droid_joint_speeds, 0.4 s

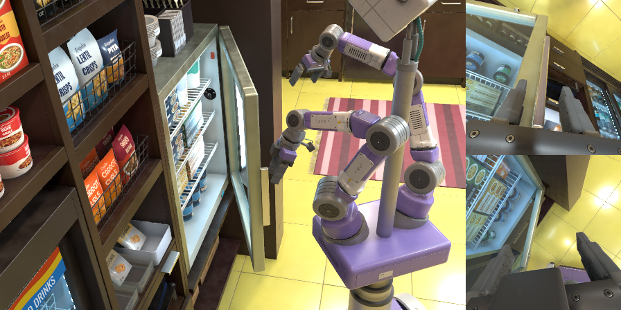R joints -33 29 17 60 -29 77 33, 476 85 620, 44 27 -86, 25 -95 -17, 94. L joints 53 -50 28 140 -16 60 57, 173 322 438, 6 40 -91, -99 15 0, 48. Torso joints 155. Camera -1139 789 1437, 81 -20 -55, -28 -96 -6

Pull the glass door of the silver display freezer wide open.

[0.00, -0.01, 0.00, 0.01, 0.00, 0.00, 0.00, 0.00, -0.04, -0.07, 0.06, 0.00, 0.05, 0.08, 0.03, 0.49, 0.000]
